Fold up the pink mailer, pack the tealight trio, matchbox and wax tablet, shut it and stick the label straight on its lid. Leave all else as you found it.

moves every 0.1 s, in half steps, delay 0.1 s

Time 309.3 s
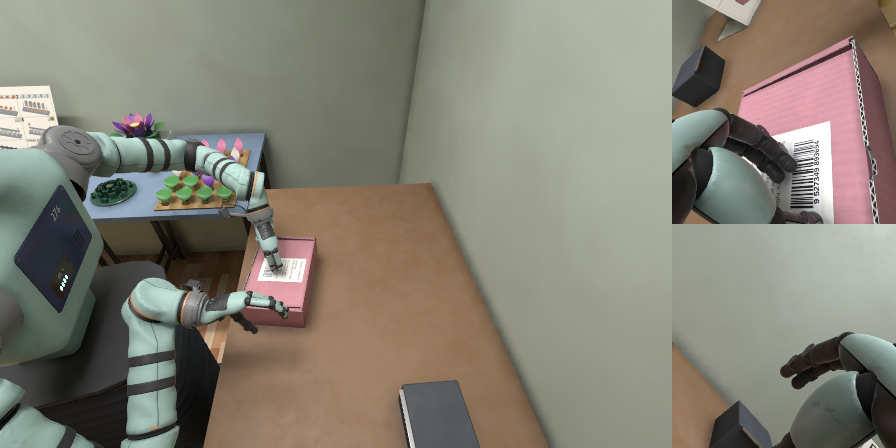C543 R465632333567574494575434506075t513495604i518583605m503583605e425646266 L454655389497600505448494585034t513485604i518438605m504438605e393617458

L473484501m500498501
L455494502i500501500m500500499
L466510503m500501499
L487522501
L498516499
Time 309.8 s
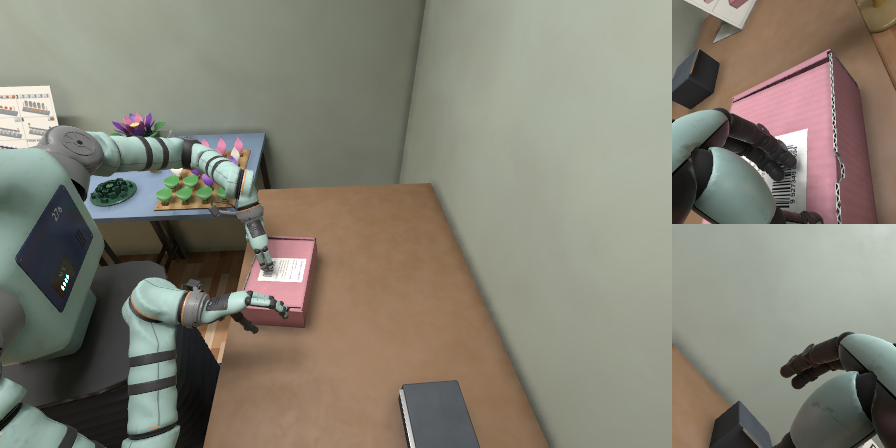C543 R465632333567574494574434506075t513495604i518583605m503583605e424646266 L448655390497600506448493585036t513485604i518436605m504436605e388617460

hold
hold
Li500499500
Rt500498500i500502500m500502500 L498504504t500503500i500495500m500495501
Rt500494499i500506499m500507500 L500466511t500509500i499488500m500488501
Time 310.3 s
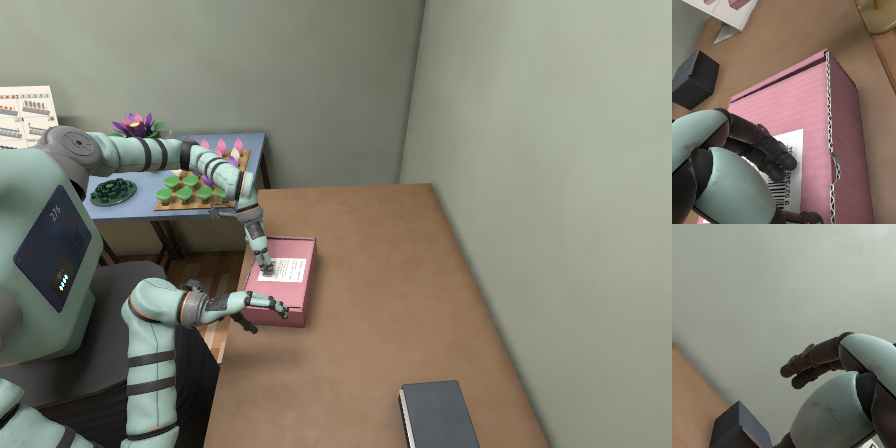C543 R465632333567574494575434506076t513495604i518584605m503583605e425646266 L448656390497600505448494585036t513485604i518437605m504437605e388617460

L504426521t500514500i499481500m500481501
L513426551t500517500i500484500m500482500
L520446580t500517499i500488500m500484499
L522460595t500513499i500493500
L524468600i500494499e474474519
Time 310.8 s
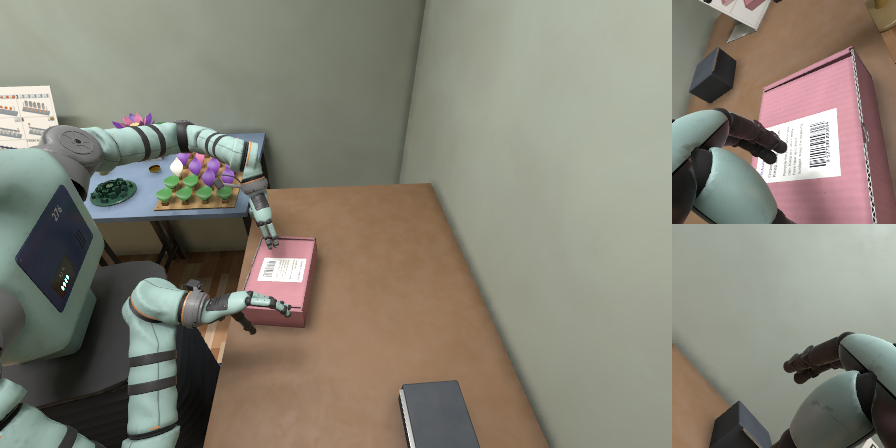C543 R465632333567574494575434506080t513490603i518589604m503590605e424646266 L452640407496600505448493585081t513508604i518414605m504412605e385604467

L526470601m500498500e480480515
L524470600
L525472598
L524472591503500499500
L513482556
